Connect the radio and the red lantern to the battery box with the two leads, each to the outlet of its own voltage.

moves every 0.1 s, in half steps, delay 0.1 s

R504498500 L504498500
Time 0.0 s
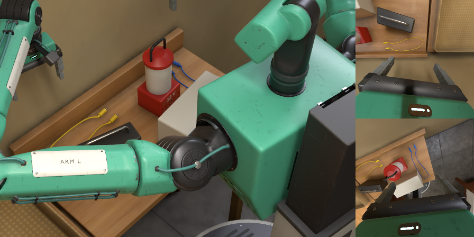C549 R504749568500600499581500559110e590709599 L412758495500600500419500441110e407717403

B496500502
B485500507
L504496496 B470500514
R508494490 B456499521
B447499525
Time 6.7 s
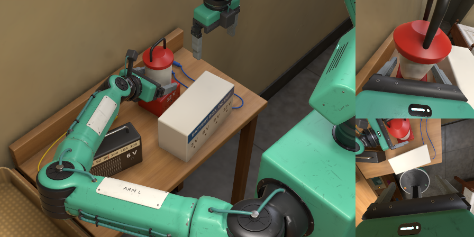C549 R517749524501600499571500570110e598708568 L482805550553547571580500440096e437756423

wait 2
L500498498500498500460
L500498498500498500460
L502498500500500500460
L504498498500502500490
L502498500500500502490
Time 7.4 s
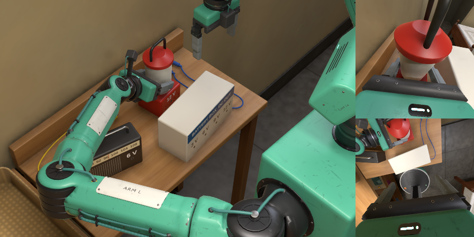C549 R517749524501600499571500570110e598708568 L482805550552547571581500441073e437756422

L498496502500500502490
L490496508
L480496516
L472496522
L468496524
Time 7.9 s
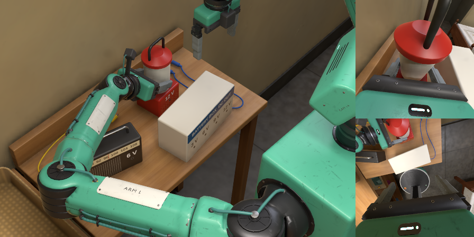C549 R517749524500600499571500570110e598708568 L480805551553547570580500440073e438757424

L468496522
L472498518
L480502512
L488504508
Le506522506
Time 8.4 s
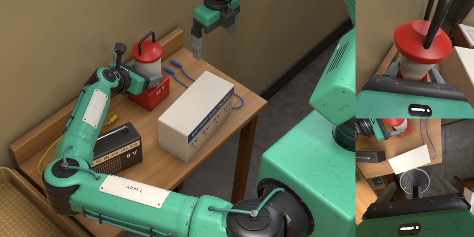C549 R517749524500600499571500570110e598708568 L474805556553547570580500440073e440759427

hold
L494504504502498502500
hold
hold
hold
R498506506502498502460
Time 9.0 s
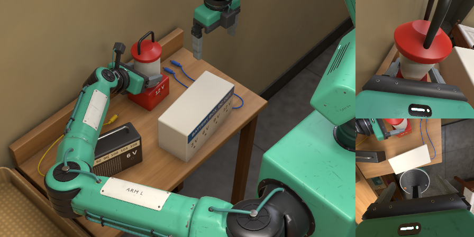C549 R517749524500600499571500570110e598708568 L473805556553547570580499440073e440762427

R494518516502498502460
R488534532502496504460
R482548546506492506460
R478560558508490508467
R474570564508490508500
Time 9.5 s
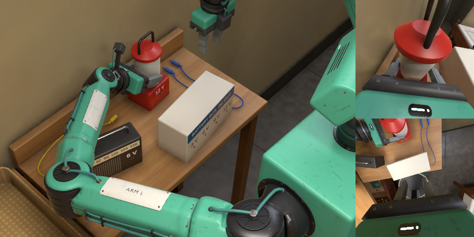C549 R514758532497600503568500574031e599713570 L473805556553547570580499440073e440762427

R472574568508490510500
R470574570508488510500e510540512
R470574570508488512500
R470574568508488512500
R470574568508488512500
